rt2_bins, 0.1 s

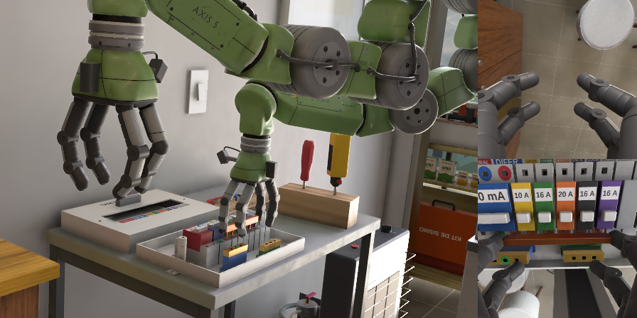R 373 107 918, -1 0 -100, 0 -100 0, 105, tips 19 -61 146, 18 60 146, -18 44 147, -18 -47 147. L 207 644 1125, 0 0 -100, -99 -11 0, 39, tips 18 28 146, 18 -27 146, -18 -27 146, -18 28 147. Base. Camera -324 1145 1313, 57 -80 -21, -80 -59 8

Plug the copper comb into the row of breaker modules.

0 128 128 127 128 128 128 73 128 127 128 128 129 128 128 130 128 128 127 128 128 128 128 128 128 128 177 128 128 128 128 128 128 128 128 128 128 128 128 128 128 128
